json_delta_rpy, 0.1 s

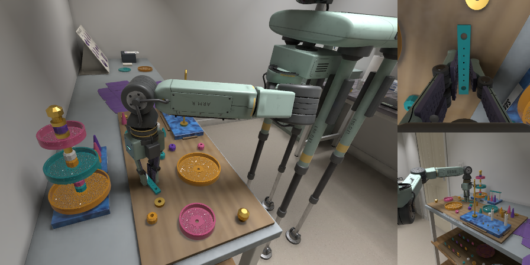R 789 170 33, 0 0 -100, 95 33 0, 15. Base. Camera 836 596 450, -35 -77 -53, -93 37 7

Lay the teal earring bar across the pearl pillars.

{"arm": {"position": {"x": -3.3, "y": -8.2, "z": 10.0}, "rotation": {"roll": 0.0, "pitch": 0.0, "yaw": -0.5}, "grip": 0.05}}
